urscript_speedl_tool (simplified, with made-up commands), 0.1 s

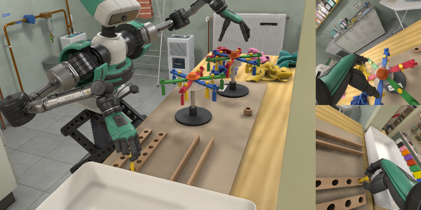R -123 555 792, 0 100 0, 58 0 -82, 21, tips 15 29 124, 24 65 126, 6 65 125, -10 40 66, -21 39 59. L 324 374 1402, 0 100 -1, -97 0 25, 96, tips 15 12 123, 21 -106 124, 4 -106 125, -13 -107 122, -28 -104 102. Base. Camera 640, -3 44 90, 100 7 0

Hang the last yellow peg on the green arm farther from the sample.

right: speedl(in_tool([0.000, 0.000, 0.000, 0.00, 0.00, 0.00]), a=5)
right: rq_move(226)
right: set_thumb([-0.001, 0.026, 0.000])
right: set_index([0.000, -0.030, 0.000])
right: set_middle([0.000, -0.025, 0.000])
right: set_ring([0.000, 0.000, 0.000])
right: set_little([0.000, 0.000, 0.000])
left: speedl(in_tool([0.000, 0.000, 0.000, 0.00, 0.00, 0.00]), a=5)
left: rq_move(0)
left: set_thumb([0.000, 0.000, 0.000])
left: set_index([0.000, 0.000, 0.000])
left: set_middle([0.000, 0.000, 0.000])
left: set_ring([0.000, 0.000, 0.000])
left: set_little([0.000, 0.000, 0.000])
set_base([0.000, 0.000, 0.00])
